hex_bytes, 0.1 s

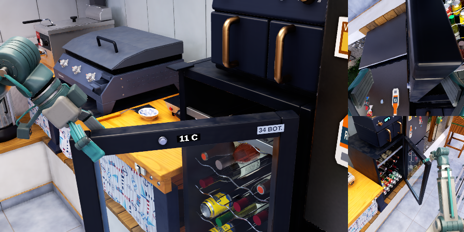R -165 363 689, 57 82 9, -14 0 99, 96. Base. Camera 981, -2 41 91, 100 5 0

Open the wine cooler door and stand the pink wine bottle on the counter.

7DF6D381C7C37FE7CB005800800800
